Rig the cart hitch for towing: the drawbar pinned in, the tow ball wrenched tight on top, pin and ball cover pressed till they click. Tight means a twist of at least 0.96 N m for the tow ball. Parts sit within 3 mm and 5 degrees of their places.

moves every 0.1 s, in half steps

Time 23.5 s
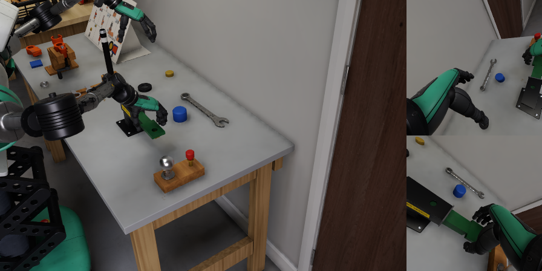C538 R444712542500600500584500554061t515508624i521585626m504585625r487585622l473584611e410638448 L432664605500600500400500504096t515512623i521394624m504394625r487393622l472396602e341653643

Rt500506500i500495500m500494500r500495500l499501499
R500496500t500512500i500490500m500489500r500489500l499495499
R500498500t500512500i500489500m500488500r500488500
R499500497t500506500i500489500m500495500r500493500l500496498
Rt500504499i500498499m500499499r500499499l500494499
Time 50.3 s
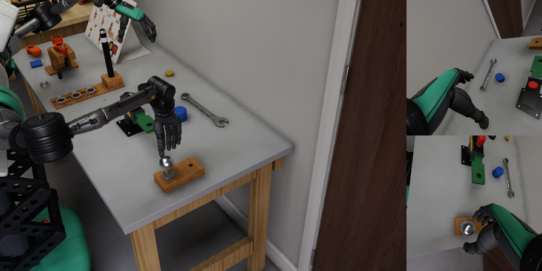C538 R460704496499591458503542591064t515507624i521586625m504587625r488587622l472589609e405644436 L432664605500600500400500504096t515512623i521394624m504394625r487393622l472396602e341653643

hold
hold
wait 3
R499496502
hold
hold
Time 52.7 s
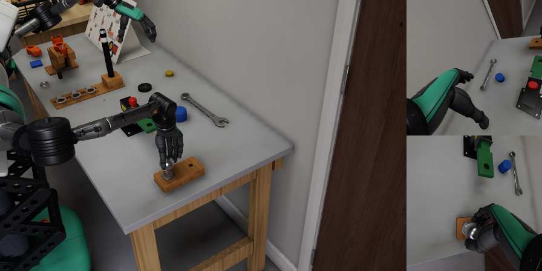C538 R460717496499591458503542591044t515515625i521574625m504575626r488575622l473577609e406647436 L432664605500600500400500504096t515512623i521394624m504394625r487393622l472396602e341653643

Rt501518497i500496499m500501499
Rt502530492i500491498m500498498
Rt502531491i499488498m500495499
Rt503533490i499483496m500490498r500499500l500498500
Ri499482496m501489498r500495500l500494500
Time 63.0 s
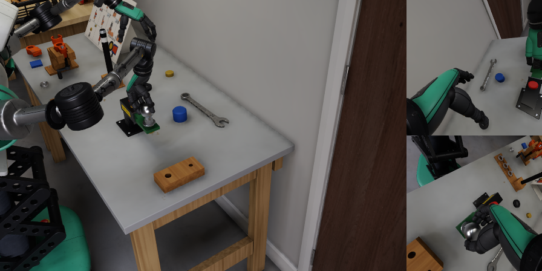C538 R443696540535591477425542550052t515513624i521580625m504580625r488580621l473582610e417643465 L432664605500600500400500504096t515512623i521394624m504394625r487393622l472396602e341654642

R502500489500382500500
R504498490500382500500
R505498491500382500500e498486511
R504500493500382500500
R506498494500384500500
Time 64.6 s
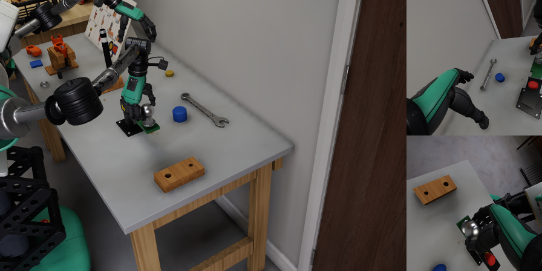C538 R444696539525591534446542427044t515517624i521576625m504576625r488576621l473580610e416640466 L432664605500600500400500504096t515512623i521394624m504394625r487393622l472396602e341654642

R498498499500510500500t500504500i500496500m500496500r500496500l500497500
R497500501500518500500i500499500m500500501r500496500l500494500
R497500501500532500500t501510499i500496500m500499500
R496500502500564500500t502517497i500493499m500497499
R493500503498596499500i500492499e501502503
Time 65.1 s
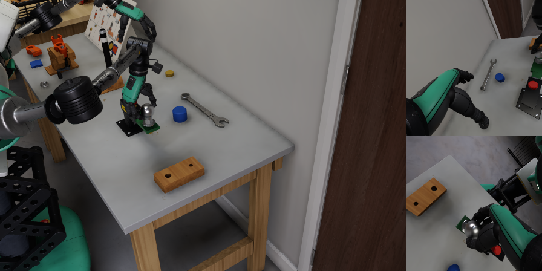C538 R444697539536591523424542451041t514519624i521575625m504575625r488572621l473574610e416640467 L432664606500600500400500504096t515512623i521394624m504394625r488393622l472396602e341654642

R492500505498612499500t503518496i500490498m500494499r500498500l500498500
R491500506500614500500l500497500
R493498507500614500500t504518496m500495499
R493498507500614500500m500496499
R495498509500614500500i499491499
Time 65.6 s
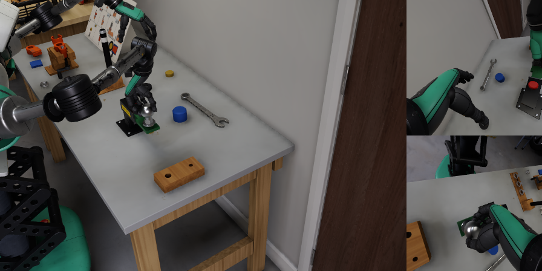C538 R444697539538590480419543540040t514518624i522574625m504573625r488570621l473571610e416638467 L432664605500600500400500504096t515512623i521394624m504394625r487393622l472396602e341654642

R496498510502614501500e496492488
R496498510501614498500e493490484
R499498509501614498500
R499498509501614498500
R502498508500614500500t506520496i499493498m500497499
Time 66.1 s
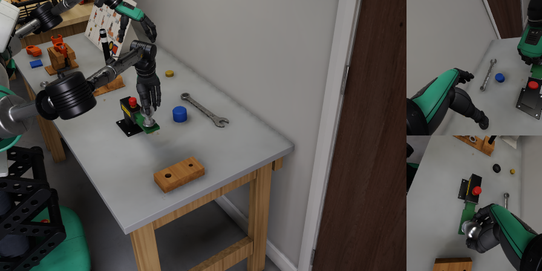C538 R444697540503590457493543590040t512518624i521573625m504573625r488570621l473571610e414634464 L432664605500600500400500504096t515512623i521394624m504394625r487393622l472396602e341654642

R503498507500614500500e491482492
R503498507501614498500e495492490
R504498505501614498500e496496491
R505498503501614498500e496494495
R503498502498614499500t507520496i500492499e499500497
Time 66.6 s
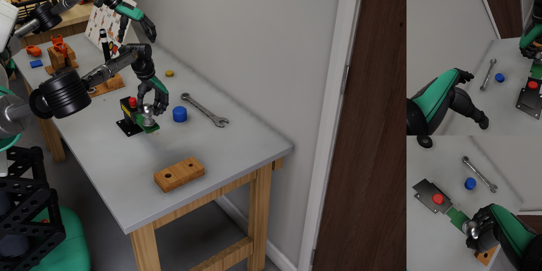C538 R444697540465591476574542552040t513519624i520573625m503573625r488570621l473571610e412631461 L432664605500600500400500504096t515512623i521394624m504394625r487393622l472396602e341654642

R504498500498614499500
R503498499498614499500e498494503
R501500498498614499500e503504507
R502500497498614499500
R502500497498614499500e504504512
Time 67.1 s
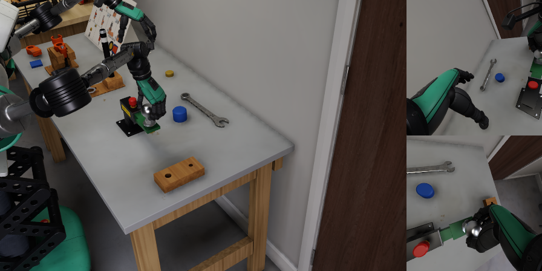C538 R445697540461590517582543463040t514520624i521575625m503575625r488570621l473571610e412631462 L432664605500600500400500504096t515512623i521394624m504394625r487393622l472396602e341654642

R498498496498614499500t507517497i500489498m501495499
R496498495498614499500
R496498495498614499500e500492519
R496498495498610499500
R495498497500596500500t503516497
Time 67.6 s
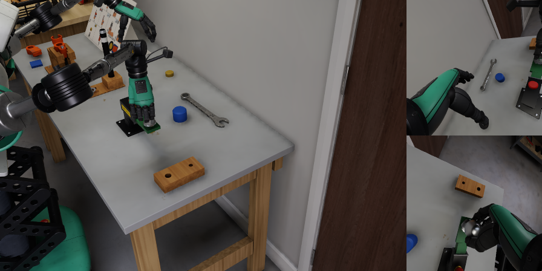C538 R445697540494591542513542410039t517521624i521575625m504575625r488570621l473571610e412630466 L432664606500600500400500504096t515512623i521394624m504394625r487393622l472396602e341654642

R497498498499574502500
R499498497499542502500
R499498497498516499500
hold
hold
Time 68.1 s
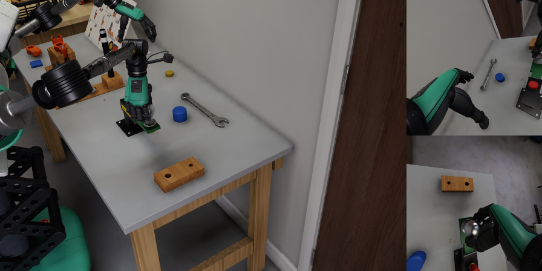C538 R445697540506590542489543410040t516520624i521575625m504575625r488570621l473571610e412629468 L432664606500600500400500504096t515512623i521394624m504394625r487393622l472396602e341654642

R501498498499496502500t502513498i499491499m500496500
R501498498499492502500t501504500i500497500m500499500
R501498498500486500500t500499500i500501500m500501500r500501500l500501500e503508495
R503500499500478500500t500499500i500501500r500502500l500502500
R504500500500458500500t500499500i500502500m500502500r500503500l500503500
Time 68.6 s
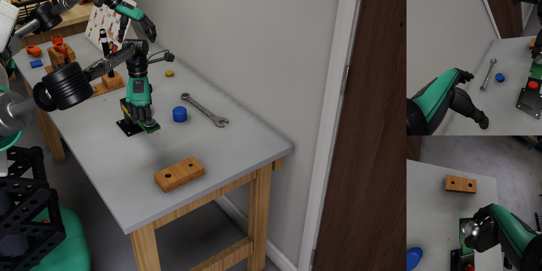C538 R445697540500591542500542409044t517518625i521577626m504576626r488571621l473572610e412630467 L432664605500600500400500504096t515512623i521394624m504394625r487393622l472396602e341654642

R503500502500436500500t499499500i500503500m500503500r500503500l500503500
R502498504500412500500t499495500i500504500m500504500r500506500l500506500
R503498507500394500500i500502500r500507500l500508500
R504500509502384501500t499497500r500506500e502514478
R504500509502382501500e504518479
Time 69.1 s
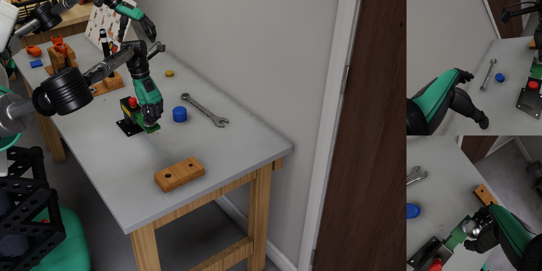C538 R445697541466590526570543443052t516513625i521580626m504580626r488580621l473581610e412631464 L432664605500600500400500504096t515512623i521394624m504394625r487393622l472396602e341654642

R501500510501382498500t499501500e505522480
R496500510501382498500
R495498509502384501500l499501500
R493500507502384501500
R492500505503382499500e506524490
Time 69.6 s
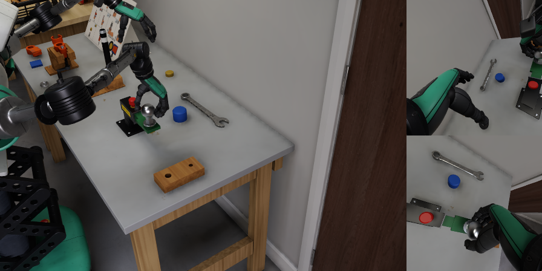C538 R444697542461590484584543534051t515514625i521580626m504580626r488580621l472582610e414636461 L432664605500600500400500504096t515512623i521394624m504394625r487393622l472396602e341654642

R491498504503382499500e507526493
R492498502500382500500e508524498
R490500501500382500500
R491500499502382501500
R490500496502384501500
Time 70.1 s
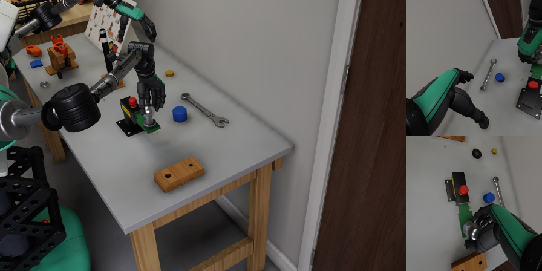C538 R443697541495590458510543590051t515514625i521580626m504580626r488580621l472582610e416642461 L432664605500600500400500504096t515512623i521394624m504394625r487393622l472396602e341654642

R491498495503384499500e504504512
R493500493503382499500
R494500491500382500500
R496500491500382500500e503496518
R498498492500382500500
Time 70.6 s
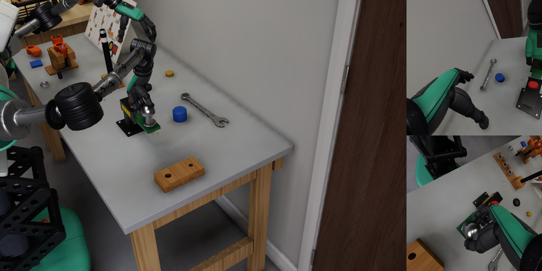C538 R443697540535590476426543552052t515514625i521580626m504580626r488580621l472582610e417643464 L432664605500600500400500504096t515512623i521394624m504394625r487393622l472396602e341654642

R501498491500382500500
R501500491500382500500e500492512
R504500490500382500500e499492509
R505498491500382500500e500496504
R506500494499386502500
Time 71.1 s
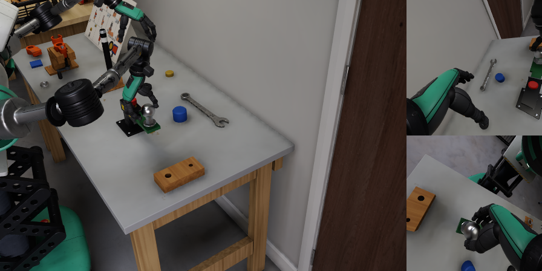C538 R444697539538590519419543460051t515514625i521580626m504580626r488580621l472582610e417641466 L432664605500600500400500504096t515512623i521394624m504394625r487393622l472396602e341654642

R507500497500402500500
R506500499500424500500
R504500498498456499500
hold
hold
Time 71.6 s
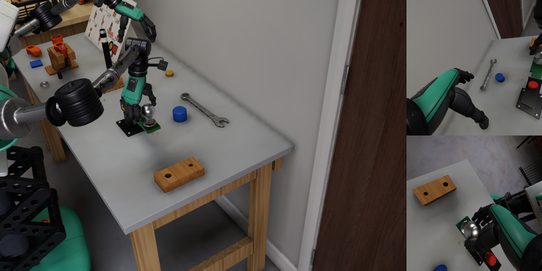C538 R444697539525591534446542427051t515514625i521580626m504580626r488580621l472582610e417641466 L432664605500600500400500504096t515512623i521394624m504394625r487393622l472396602e341654642

hold
R500498500500504500500t500505500i500495500m500494500r500495500l500497500
R500498500500506500500
R497498501500506500500t500505500i500494500m500494500r500495500l500497500e497488501
R497500501500508500500t500503499i500499499m500500499r500495500l500494500e496486500
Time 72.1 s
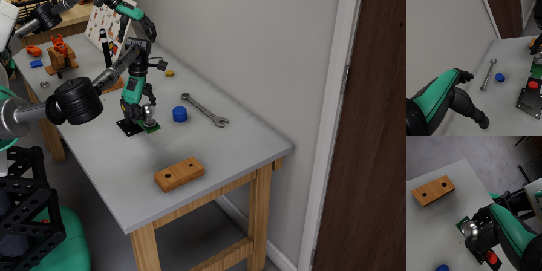C538 R444697539527591532443542429043t515516625i521575626m504574626r488575621l472579610e416640467 L432664606500600500400500504096t515512623i521394624m504394625r487393622l472396602e341654642

R498500499500520500500t501509498i500497499m500500499l500494500e498490499
R496498500500536500500t501515497i500494499m500499499
R494498501500570500500t502518497i500493499m500497499
R493498503500602500500t503518497i499491499m500496500r500499500l500499500
R492500505500618500500i499490498m500495499r500498500l500498500
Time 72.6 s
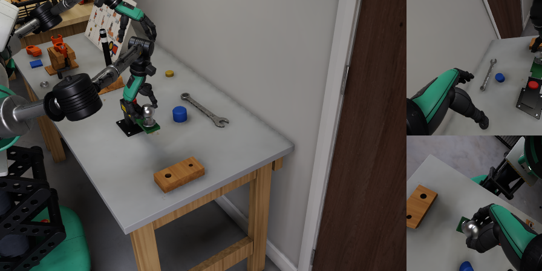C538 R444697539541591512413542473040t513519624i521574625m504574625r488571621l472573610e416638468 L432664606500600500400500504096t515512623i521394624m504394625r487393622l472396602e341654642

R491500506500622500500
R493500507500624500500e498502487
R495498509500624500500t504519497e498502487
R496498510500622500500e495494485
R498498508500622500500
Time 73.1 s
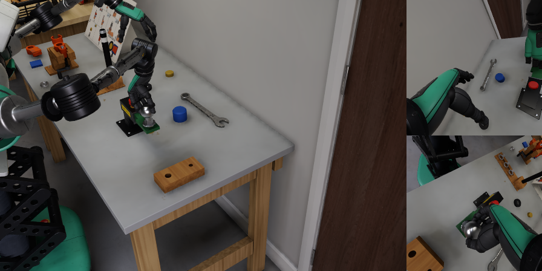C538 R444697540529590469437543565040t513518625i521573625m503573625r488570621l472572610e415637466 L432664605500600500400500504096t515512623i521394624m504394625r487393622l472396602e341654642

R499498509500624500500
R502498508501624498500t506519496i500492499
R502498508501622498500e488478488
R503498507501622498500e492490483
R503498507500622500500e494494487
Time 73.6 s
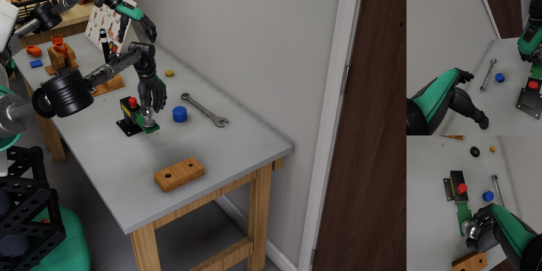C538 R444697540486590460531543585040t513518624i521573625m503573625r488570621l472572610e412632463 L432664605500600500400500504096t515512623i521394624m504394625r487393622l472396602e341654642

R502498504500622500500e495494490
R503498502501622498500t507519496e495494492
R503500502499624497500e499500497
R503500499498624499500
R503500499500622500500e501500506
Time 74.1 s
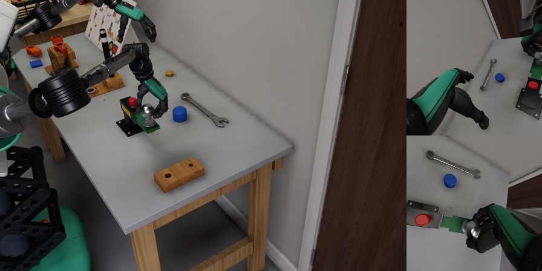C538 R445697540458591495590543510040t513519624i521574625m503574625r488570621l472572610e411631461 L432664605500600500400500504096t515512623i521394624m504394625r487393622l472396602e341654642

R501500498500622500500t508518496i499491498e503500511
R499500497498622499500e506506513
R498498496498622499500e507506516
R498500496498624499500t505516497i500489498m501494499
R496500495498624499500
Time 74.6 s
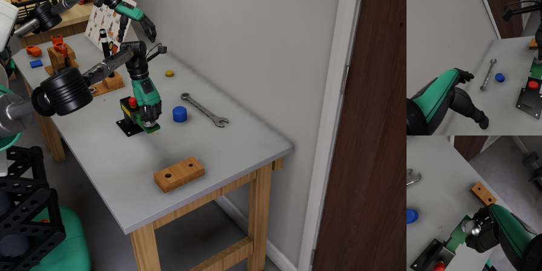C538 R445697540477591536550543424040t516520624i521575625m503575625r488570621l472572610e412631464 L432664605500600500400500504096t515512623i521394624m504394625r487393622l472396602e341654642

R495498497498620499500e500490523
R495498497498602499500
R497498498499580502500
R499498497499546502500t502515497
R501498498500518500500
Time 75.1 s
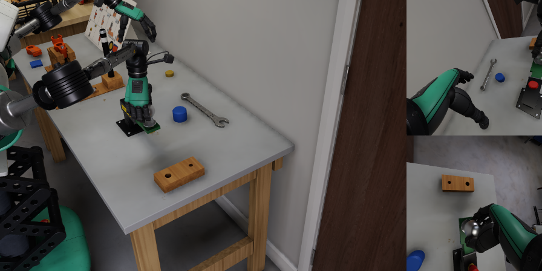C538 R445697540505591542489542410040t517520624i521575625m504574625r488570621l472572610e412629468 L432664606500600500400500504096t515512623i521394624m504394625r487393622l472396602e341654642

hold
hold
R501498498498498499500t501512499i499491499m500495499
R501498498498494499500t501504500i500497500m500498500
R503498499500486500500t500500499i500501500m500501500r500501500l500501500
R503500499499476502500t500499500i500501500m500502500r500502500l500502500
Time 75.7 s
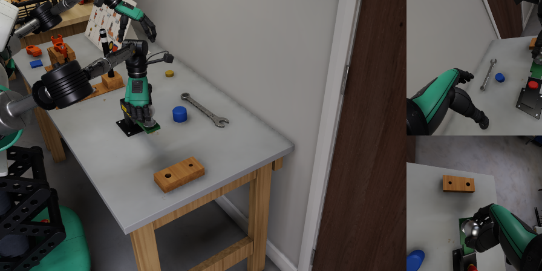C538 R445697540503590542494543410042t517519624i521576626m503575626r488570621l472572610e412629467 L432664605500600500400500504096t515512623i521394624m504394625r487393622l472396602e341654642

R504500500500458500500t500499500i500502500m500502500r500503500l500503500e503508495
R503500502500438500500t500498500i500503500m500503500r500503500l500503500
R504500505500414500500t500497500i500504500m500503500r500503500l500504500
R505498508500396500500i500502500
R502498508502386501500t499498500r500506500l500506500e503514480
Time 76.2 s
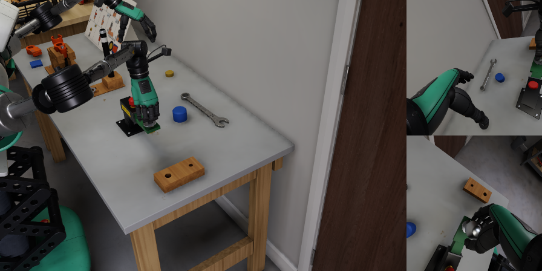C538 R445697540477591536548542423049t517515624i521580626m503579625r488574621l472577610e412631465 L432664605500600500400500504096t515512623i521394624m504394625r487393622l472396602e341654642

R502500508502384501500m501501500r500506500
R500500507501384498500t499499500
R499498509501384498500e505520484
R495498509503384499500e507524485
R493500507502384501500e507522493
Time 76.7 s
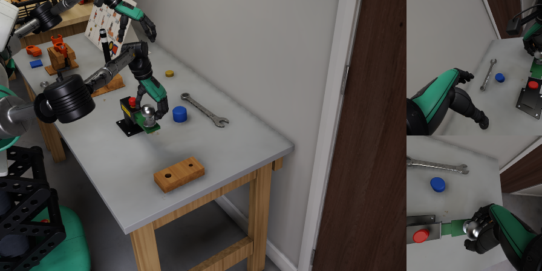C538 R444697541458591498590542505051t516514624i521580626m504580626r488580621l472582610e413636461 L432664605500600500400500504096t515512623i521394624m504394625r488393622l472396602e341654642

R492500505500384500500e506520494
R492500505501384498500e508524498
R491498504503384499500
R490500501502384501500
R489500498502384501500
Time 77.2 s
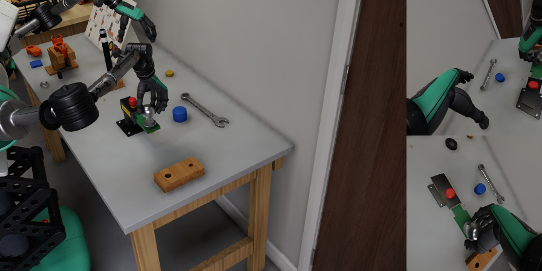C538 R443697541481591462541542581051t516514624i521580626m504580626r488580621l472582610e415641460 L432664605500600500400500504096t515512623i521394624m504394625r487393622l472396602e341654642

R490500496502384501500
R490500496500382500500
R493498493500382500500
R493500493502384501500
R496500491502384501500e501490517
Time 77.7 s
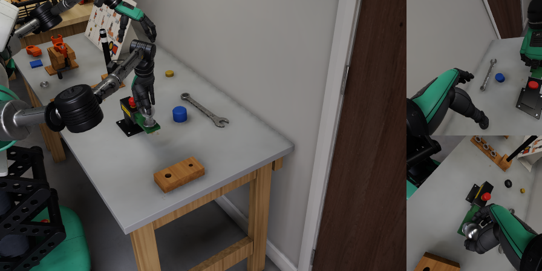C538 R443697540524591465449542575051t516514624i521580626m504580626r488580621l472582610e417644463 L432664605500600500400500504096t515512623i521394624m504394625r488393622l472396602e341654642

R498500492500384500500
R501498491500384500500t499501500
R501500491500384500500
R504498490500384500500e500490512
R504498493500384500500
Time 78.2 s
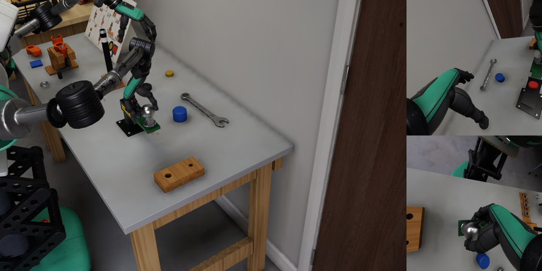C538 R444697539543590504410543492051t515514624i521580626m504580626r488580621l472582610e417642466 L432664605500600500400500504096t515512623i521394624m504394625r487393622l472396602e341654642

R506498494500386500500
R505500496500402500500
R505500496499424502500
R504500498499458502500
R502500501500486500500
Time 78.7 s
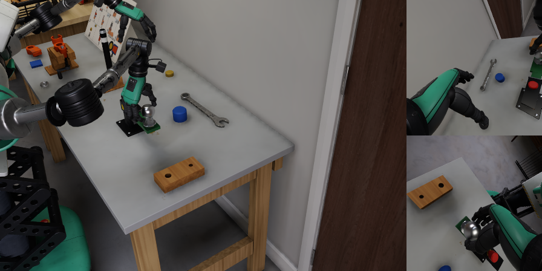C538 R444697539527591532440542432051t515514624i521580626m504580626r488580621l472582610e417641466 L432664605500600500400500504096t515512623i521394624m504394625r487393622l472396602e341654642

hold
hold
R498498499500502500500t500503500i500497500m500497500r500497500l500499500
R498498499500504500500t500505500i500495500m500495500r500495500l500497500
R500498500500506500500t500505500i500495500m500495500
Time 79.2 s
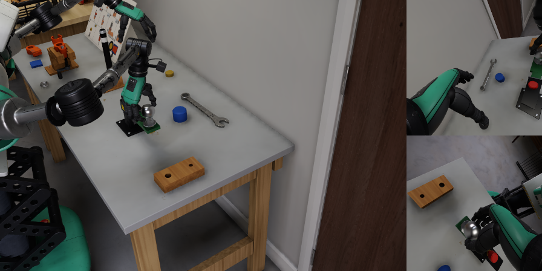C538 R444697539528591532440542432047t515516624i521577626m504577626r488577621l472581610e417641466 L432664605500600500400500504096t515512623i521394624m504394625r487393622l472396602e341654642

R500500500500510500500t500501500i500499500m500499500r500495500l500496500
R498500499500520500500t500505499i500498499r500496500l500494500
R496500500500536500500t501511498i500495499m500499499
R494498501500568500500t502518497i499492499m500496499e500500500
R493498503498600499500
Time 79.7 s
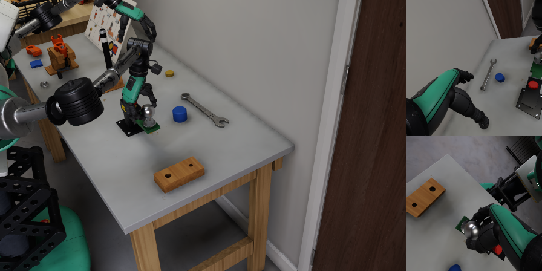C538 R444697539536591522423542453041t513518624i521574625m504574625r488572621l473574610e417641467 L432664606500600500400500504096t515512623i521394624m504394625r487393622l472396602e341654642

R491500506498618499500t503518497i499490498m500496499r500497500l500497500
R491500506500622500500t504517497m500495499e499498494
R493500507500622500500t504518497e497496489
R495500509500622500500m500497500e497494486
R496498510500620500500
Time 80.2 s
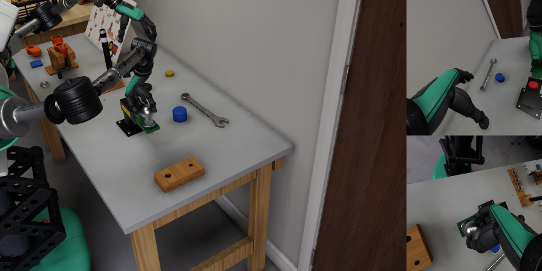C538 R444697540537590478422543545040t513518624i521573625m504573625r488569621l473571610e416639466 L432664605500600500400500504096t515512623i521394624m504394625r487393622l472396602e341654642

R499498509502620501500
R501498510501622498500
R502498508501622498500
R502498508501620498500
R503498507500620500500t506519496i500492499
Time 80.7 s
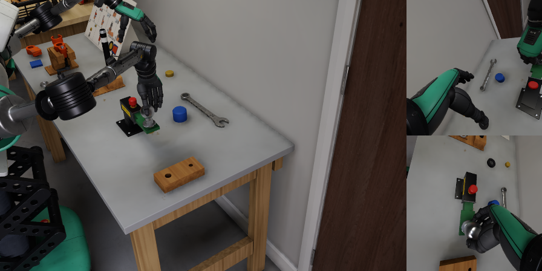C538 R444697540498590457505543590040t512518624i521573625m504573625r488569621l473571610e413634463 L432664605500600500400500504096t515512623i521394624m504394625r487393622l472396602e341654642

R504498505500622500500e490484489
R504498505501622498500e495494492
R503500502499620497500e499500494
R504500500498620499500e499500497
R503500499500622500500t508519497m500496499e502502504
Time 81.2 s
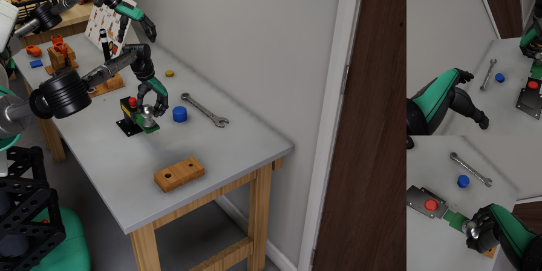C538 R444697540461591482583542537040t512519624i521573625m504573625r488569621l473571610e412631461 L432664605500600500400500504096t515512623i521394624m504394625r487393622l472396602e341654642

R503500499500622500500
R499500497498620499500e503500511
R499500497498620499500t507517497
R498500496498622499500t507515497i499490498e508510514
R497500498498622499500t506514497e508510517
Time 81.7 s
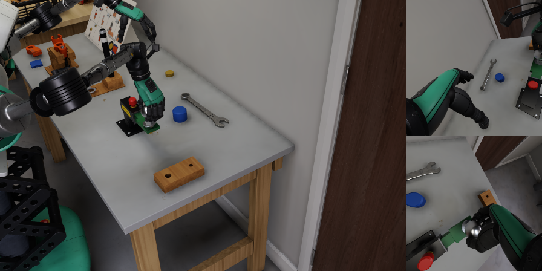C538 R445697540467591526571542444040t514520624i521575626m503574625r488569621l473571610e412631463 L432664605500600500400500504096t515512623i521394624m504394625r488393622l472396602e341654642

R495502497500620500500
R495500497500618500500t505515497i500489498
R494500499499602502500i500488498m501494498e502496520
R496500500497580501500t503516497
R498500499499546502500
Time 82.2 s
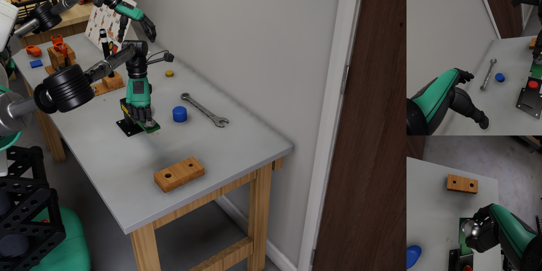C538 R445698540502591542496542410040t516520624i521575626m504574625r488569621l473571610e413631467 L432664606500600500400500504096t515512623i521394624m504394625r487393622l472396602e341654642

hold
hold
R500500500498500499500
hold
hold
